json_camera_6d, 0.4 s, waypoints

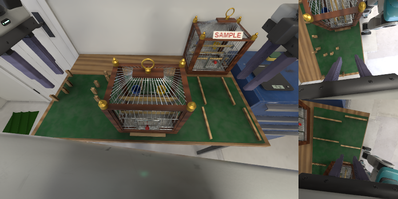R 296 -57 329, 0 54 84, 0 84 -54, 34. L -302 -70 339, 1 54 84, -6 84 -54, 48. Base. Head 7 57. Camera 1349, 0 -54 -84
{"right": {"position": [0.296, -0.057, 0.329], "rotation": [1.000, 0.006, 0.001, -0.004, 0.841, -0.542], "gripper": 0.034}, "left": {"position": [-0.302, -0.070, 0.339], "rotation": [0.998, 0.042, -0.039, -0.056, 0.841, -0.538], "gripper": 0.048}, "base": [0.000, 0.000, 0.000], "head": [0.122, 0.998]}

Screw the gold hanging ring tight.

{"right": {"position": [0.296, -0.057, 0.329], "rotation": [1.000, 0.005, 0.000, -0.004, 0.840, -0.542], "gripper": 0.034}, "left": {"position": [-0.305, -0.070, 0.340], "rotation": [0.998, 0.048, -0.030, -0.057, 0.840, -0.539], "gripper": 0.048}, "base": [0.000, 0.000, 0.000], "head": [0.120, 0.998]}
